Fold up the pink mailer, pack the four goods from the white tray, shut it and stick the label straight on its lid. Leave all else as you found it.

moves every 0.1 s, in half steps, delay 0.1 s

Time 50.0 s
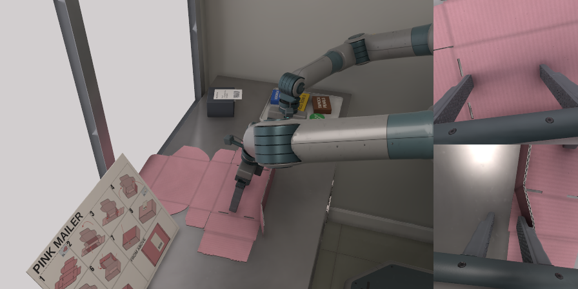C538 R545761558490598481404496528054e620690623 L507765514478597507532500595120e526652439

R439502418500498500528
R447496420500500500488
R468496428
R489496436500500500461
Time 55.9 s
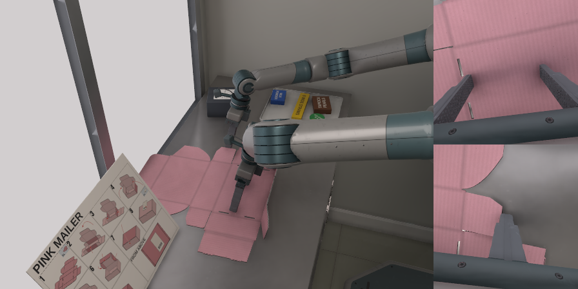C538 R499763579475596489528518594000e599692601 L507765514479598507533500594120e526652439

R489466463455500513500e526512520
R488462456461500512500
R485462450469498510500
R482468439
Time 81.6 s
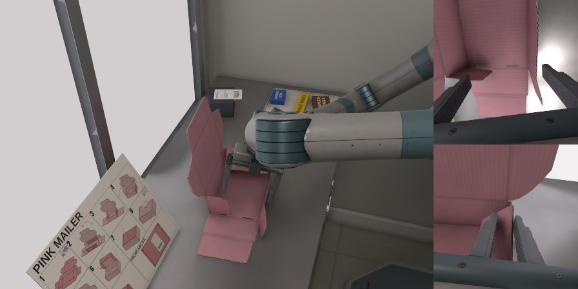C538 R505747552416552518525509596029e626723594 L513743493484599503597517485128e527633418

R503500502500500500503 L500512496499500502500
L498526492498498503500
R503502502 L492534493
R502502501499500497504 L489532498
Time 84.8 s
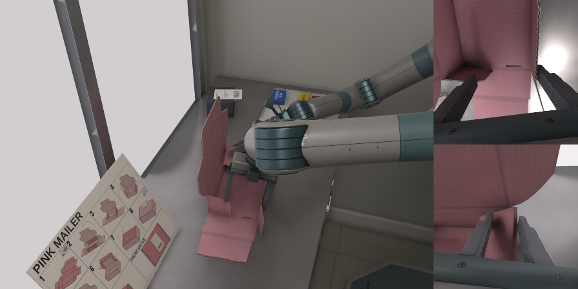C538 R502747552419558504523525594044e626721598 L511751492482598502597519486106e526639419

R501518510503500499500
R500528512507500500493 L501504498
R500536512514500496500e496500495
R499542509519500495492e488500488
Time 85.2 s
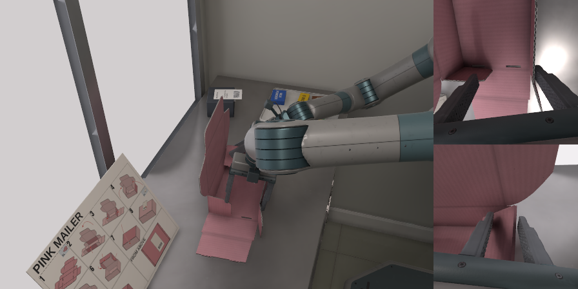C538 R502749553419558505523524594040e626721598 L511752492482598502597518486100e526639419

R499554506533500491500e477502475
R496554502542502492500e470506464
R498530499535500495500e472504468
R501514503523502497494e484500484
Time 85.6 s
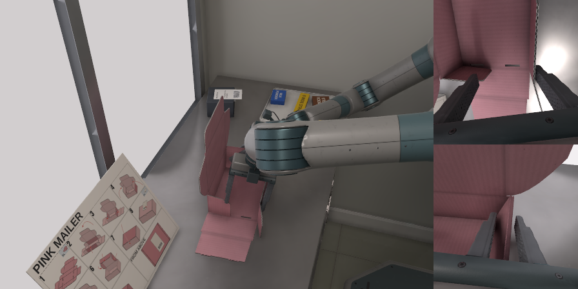C538 R502757554421559513523509597032e624722595 L510752492482598502597518486100e526639419

R503502506508500498500e493498496
R504496509503500499484
R504494509
R502492504500500500492
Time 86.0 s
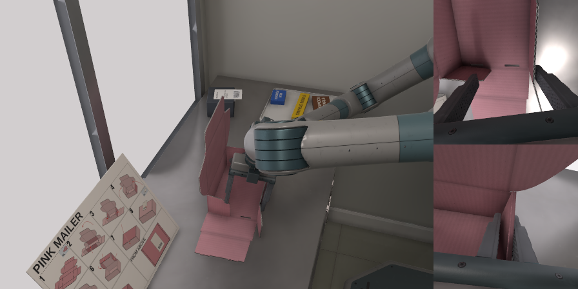C538 R502759555421559519524500597015e623722593 L510752492482598502597518486100e526639419

R502494501500500500493
R501496498500500500495
R503496499500500500495
R504496498498498499495
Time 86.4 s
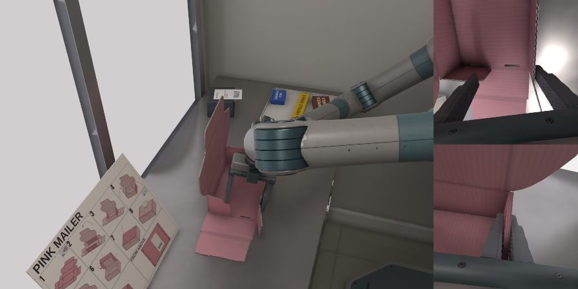C538 R502758556422559520525499597009e623722593 L510752492482598502597518486100e526639419

hold
hold
R502498497
hold
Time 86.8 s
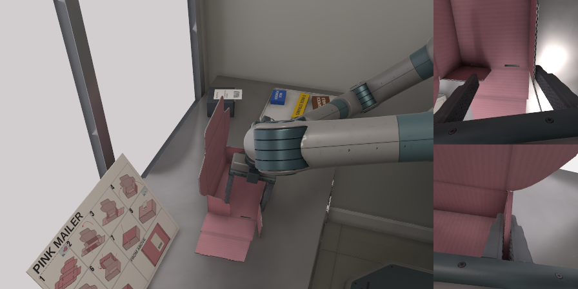C538 R502758556422559521525499597008e622722593 L510752492482598502597518486100e526639419

hold
R502498497497498501500
hold
hold
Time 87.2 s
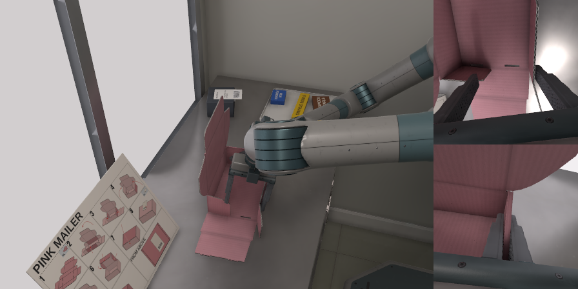C538 R502758555422559521525499597008e622722593 L510752492482598502597518486099e526639419

hold
R500504500497498501505
R498512499
R500520500
R500524500
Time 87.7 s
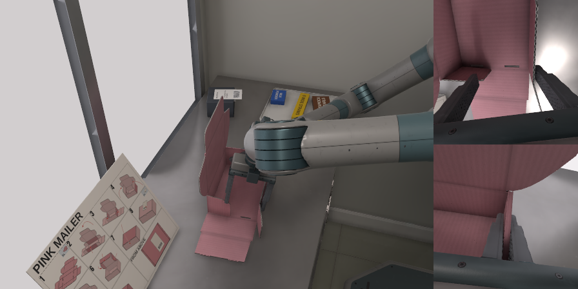C538 R502759555421558520525500597009e623722593 L511752492482598502597518486100e526639419

R502534501
R502544501
R502552501
R502556501
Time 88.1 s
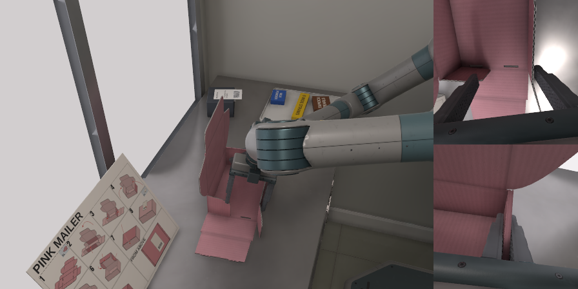C538 R502760555421558520525500597009e623723592 L511752492482598502597518486100e526639420

R502554501
hold
R499540502502500508505
R496538502501500510492
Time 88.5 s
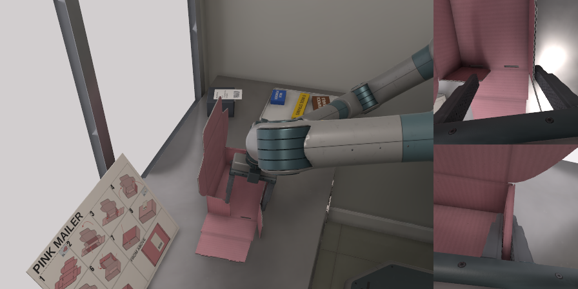C538 R502762555424562519524500597009e622722592 L511752492482598502597518486100e526639420

R496536502501500510504
R496534502
hold
hold
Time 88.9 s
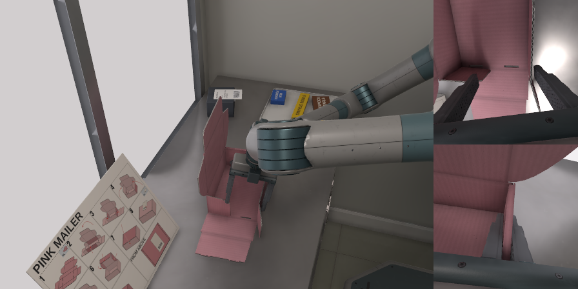C538 R502762555425563519524500597009e622722592 L511752492482598502597518486100e526639420

R496534502503500511500
R496530502503500511490e515514495 L498482499
R496524502e515512497 L499450497
R496516502e514510499 L520430482505504496507
R496508502 L557438457512508491500
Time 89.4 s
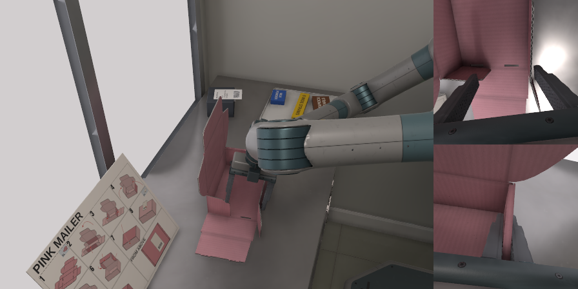C538 R502762555425563519524500597009e621722592 L511750492482598502597518486100e527638419

R496504502 L597462429519514483460e529476371
L623482412525516480460e543502342
L616506415525516480460e548528350
L592538429520514482460e543550379
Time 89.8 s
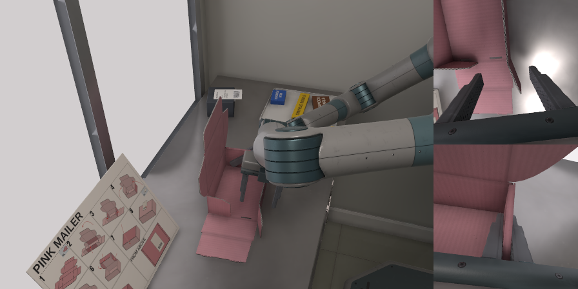C538 R502762555424563518524500597009e621721593 L522742483489599511597513481068e530633401

L556572452513510486460
L519604472505506491463e513584470
L486606485501502494500e504586498
L457584491499500495500
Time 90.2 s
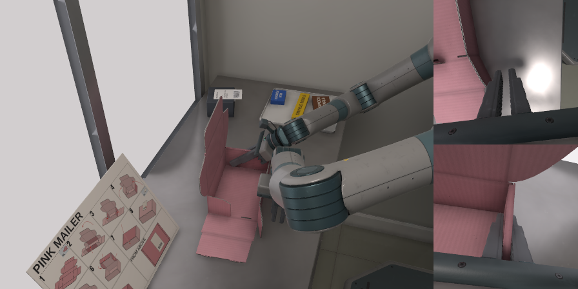C538 R502762555424562518524500597009e622722593 L534751473499598521597507476000e536642385

L438550496500500496514
L431522504
L433508519500500500531
L444502541
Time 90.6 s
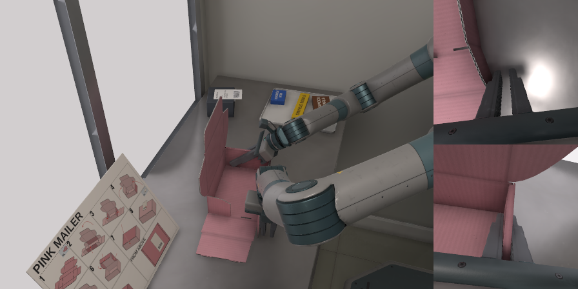C538 R502762555424562519524500597009e622721593 L526762472502598521597504475014e536650387

L455500566499500502528
L470500587e470504584
L484498595500500500508
L496498595
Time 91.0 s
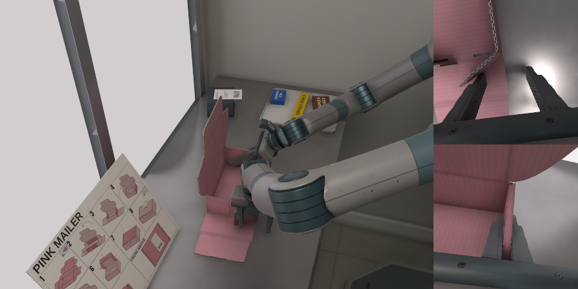C538 R502762555424562519525500597009e621722592 L517763482502598521597504475078e531651400

L506496585500500500486
L523498569
L532498549499500502473
L538498529
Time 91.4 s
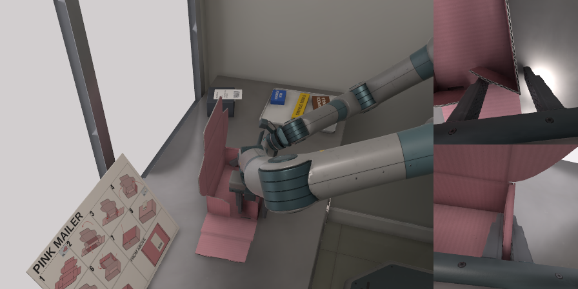C538 R502762555424562519524500597009e622722593 L517762494502598520597503475064e529652409

L535498516502500501477
hold
hold
L504498500500500500500
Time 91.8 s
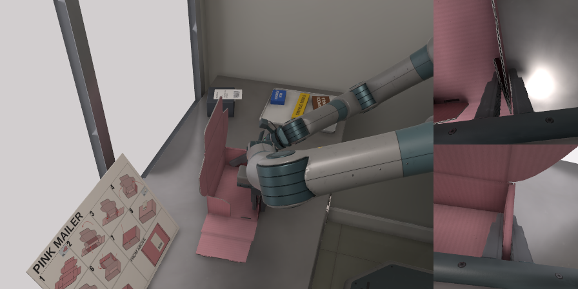C538 R502762555424562518524500597009e622722593 L523762498501598521597504476016e528653411

L499490502500500500492
L490474501
L485452503500500500505e498470499
L477426503e498450496
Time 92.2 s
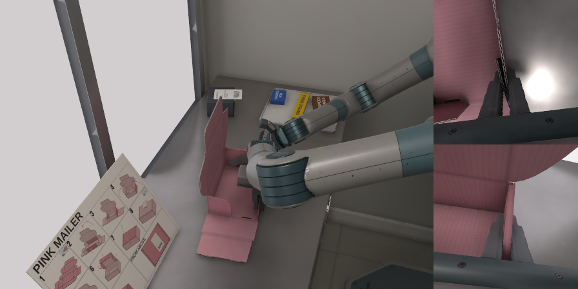C538 R502762554424562518523501597009e622722593 L522761498501598521597504476010e528652411

L476404498501502498518
R500508504505498507500 L475394488
R501508505 L473406471498486499509
L467436449498462499500
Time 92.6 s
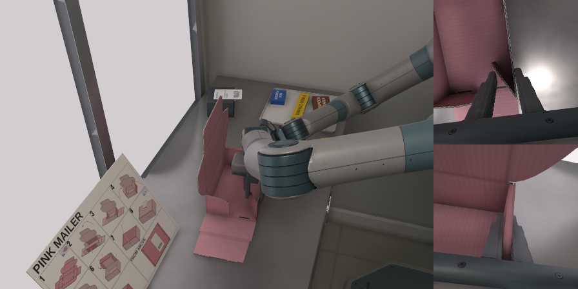C538 R502762555424562519525500597009e621722592 L518748498502598521597504476033e528643409

L462470430499438497479
L459490419498426496500e519490435
L456494417498420496473e519490444
L456494417498418496500
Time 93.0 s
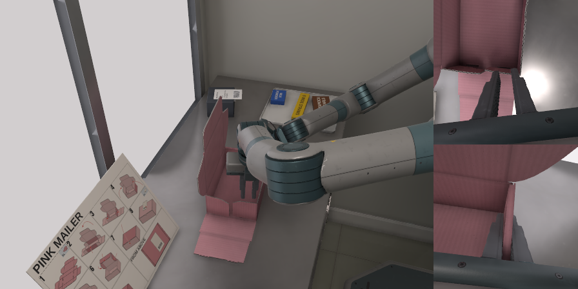C538 R501762554424562519524500597009e621722592 L512740488497598520600502503021e531639399

L458496418498420496500
L459500416498420496500
L458506418498422499500
L458516420498424499500e516508465
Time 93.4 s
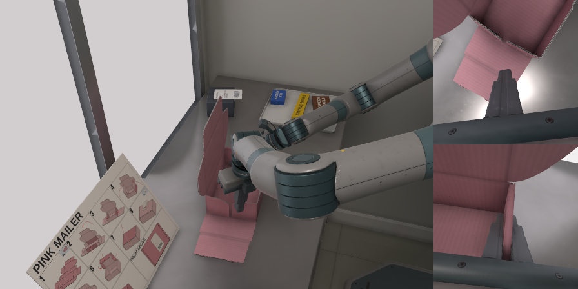C538 R501762554424562519524500597009e621722592 L505740474491598516588501547000e534638390

L457536419500424500500e514518469
L455558418502422501500e511528474
L453582417503420502500
L452598419505422503500
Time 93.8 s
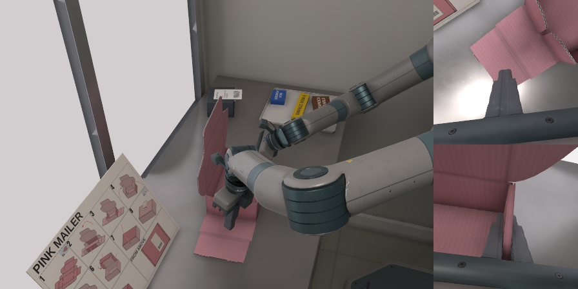C538 R502762555424562519524500597009e622722592 L498745461486598511560500580000e537640383

L462588434503436502500
L477556459
L491522483501482503500
hold
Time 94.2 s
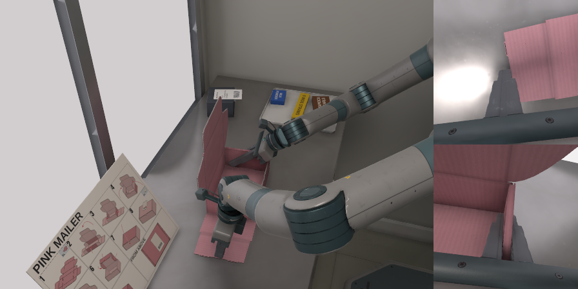C538 R501762554424562519524500597009e622722592 L491759449482598507526498596000e538649381

hold
L502498501
hold
hold
L503496502
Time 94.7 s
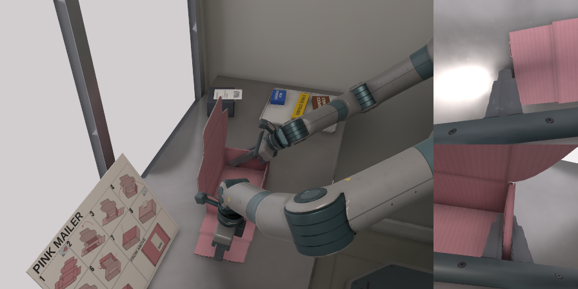C538 R502762554424562519524500597009e621722592 L490760448480598506524498597000e539649381

L505494503
hold
hold
L502496504
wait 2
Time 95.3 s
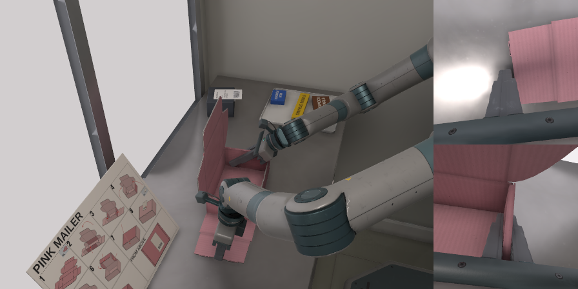C538 R502762554424562519524500597009e621722592 L491759449480598506524499597000e539649381

L502502501
L497520501
L493540500
L493544500
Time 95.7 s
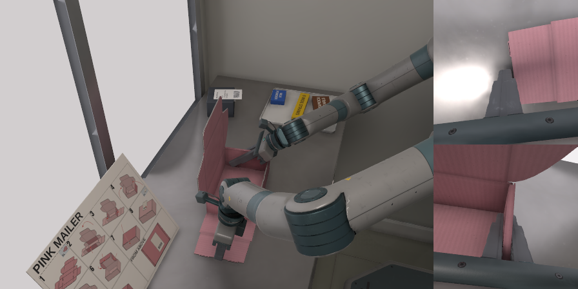C538 R502762554424562519524500597009e621722592 L490761449480598506524498597000e538650382

L497534501
L501516510e491506520
L506504517e490502522
L507502520
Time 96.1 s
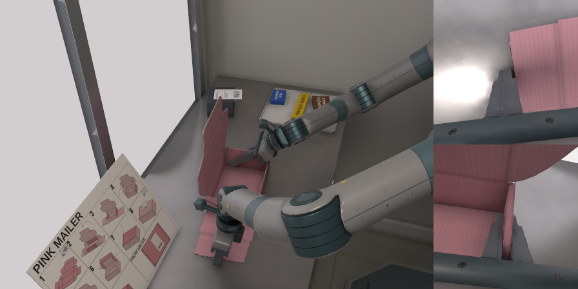C538 R502762554424562519524500597009e622722592 L489766449480598506524499597000e537652384

L507500520
L505498515500500500500
L505496512
hold
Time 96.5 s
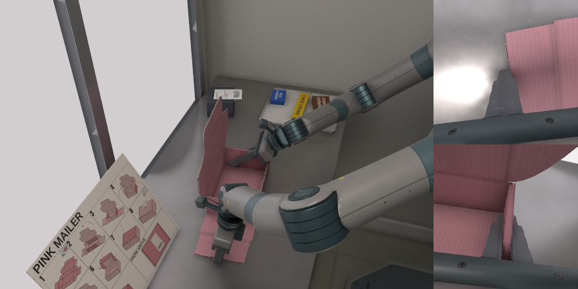C538 R502762554424562519524500597009e622721592 L490766450480598505524500597000e537652385

hold
hold
hold
hold
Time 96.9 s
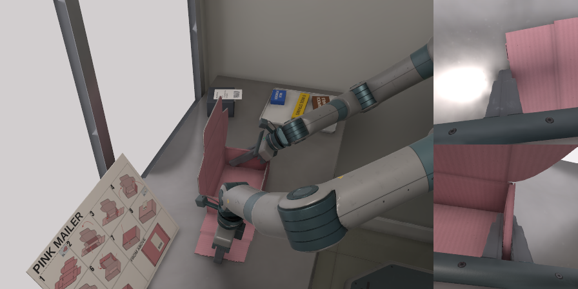C538 R502762555424562519524500597009e622721593 L490766451480598505524500597000e537652385

L505494507508502498500
L504492509514502496500
L506486510522500494500
L505482512529500494500
L506476517535500492500
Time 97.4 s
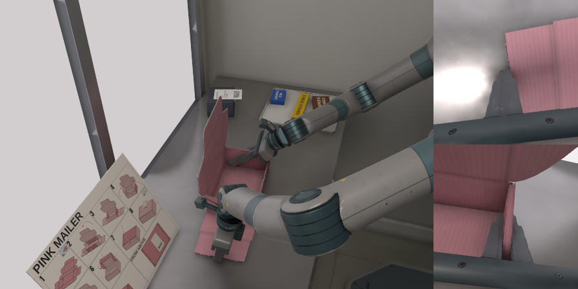C538 R502762555424562519524500597009e622721593 L490765451482598510524495597000e538652383

L507470520537500492500
L507462527541500489500
L509458533545500489500
L511464541548500489500
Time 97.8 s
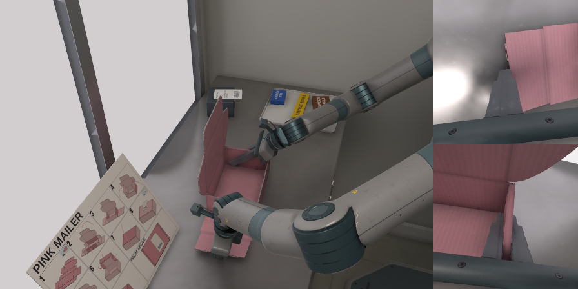C538 R502762555424562519524500597009e622721593 L491761452486595528523476594000e543653375

L512476551547500490500
L516500560545500489500
L515518562543500490500
L511522548537500492500
